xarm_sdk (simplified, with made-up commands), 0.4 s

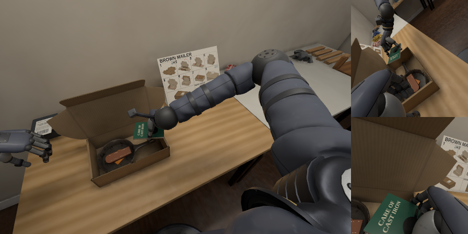R 533 -110 944, 13 31 -94, 93 -38 0, 60, tips 16 -5 124, 15 95 127, 6 45 63, -10 43 56, -22 42 51. L 497 261 1031, 0 0 -100, 5 100 0, 33, tips 14 -23 124, 20 -71 125, 4 -71 125, -13 -72 122, -28 -74 109. Base. Head -26 48. Camera 121 -34 1466, 60 -29 -74, -44 -90 0
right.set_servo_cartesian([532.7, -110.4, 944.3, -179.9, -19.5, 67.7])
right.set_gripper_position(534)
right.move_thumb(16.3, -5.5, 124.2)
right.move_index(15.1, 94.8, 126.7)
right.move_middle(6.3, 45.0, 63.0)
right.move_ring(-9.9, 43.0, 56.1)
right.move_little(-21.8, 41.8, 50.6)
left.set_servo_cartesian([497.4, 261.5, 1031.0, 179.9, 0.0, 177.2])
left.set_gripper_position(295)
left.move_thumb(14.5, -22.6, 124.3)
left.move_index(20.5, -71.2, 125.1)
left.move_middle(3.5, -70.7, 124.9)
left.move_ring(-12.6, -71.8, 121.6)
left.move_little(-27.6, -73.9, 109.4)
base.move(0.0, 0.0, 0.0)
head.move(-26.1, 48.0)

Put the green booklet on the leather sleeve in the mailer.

right.set_servo_cartesian([539.2, 2.2, 936.0, -180.0, -20.1, 82.8])
right.set_gripper_position(403)
right.move_thumb(15.3, 15.5, 126.2)
right.move_index(15.4, 82.5, 128.2)
right.move_middle(6.3, 45.0, 62.9)
right.move_ring(-10.1, 43.2, 56.0)
right.move_little(-21.4, 41.8, 50.5)
left.set_servo_cartesian([497.4, 261.4, 1031.5, 179.9, 0.1, 177.2])
left.set_gripper_position(297)
left.move_thumb(14.8, -23.1, 124.5)
left.move_middle(3.5, -70.8, 124.9)
left.move_little(-27.6, -74.0, 109.4)
base.move(0.1, 0.0, 0.0)
